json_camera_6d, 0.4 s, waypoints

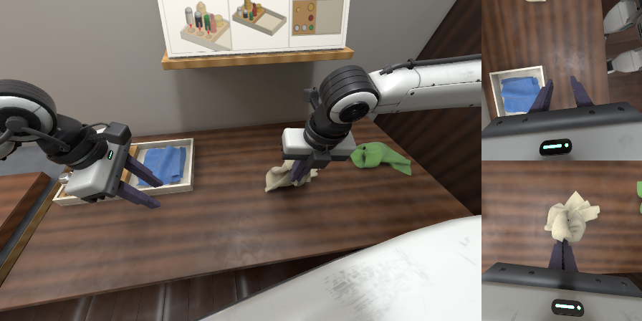R 148 42 468, -1 52 86, 100 2 -1, 2. L -209 79 422, 25 54 80, 15 79 -59, 45. Base. Head -19 49. Camera 1302, 0 -66 -75
{"right": {"position": [0.148, 0.042, 0.468], "rotation": [0.025, -0.856, 0.517, 1.000, 0.025, -0.007], "gripper": 0.002}, "left": {"position": [-0.209, 0.079, 0.422], "rotation": [0.956, -0.269, -0.113, 0.155, 0.795, -0.587], "gripper": 0.045}, "base": [0.000, 0.000, 0.000], "head": [-0.328, 0.850]}

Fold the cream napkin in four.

{"right": {"position": [0.137, 0.011, 0.447], "rotation": [-0.206, -0.841, 0.500, 0.973, -0.122, 0.196], "gripper": 0.000}, "left": {"position": [-0.209, 0.079, 0.422], "rotation": [0.956, -0.271, -0.111, 0.157, 0.794, -0.587], "gripper": 0.045}, "base": [0.000, 0.000, 0.000], "head": [-0.327, 0.850]}
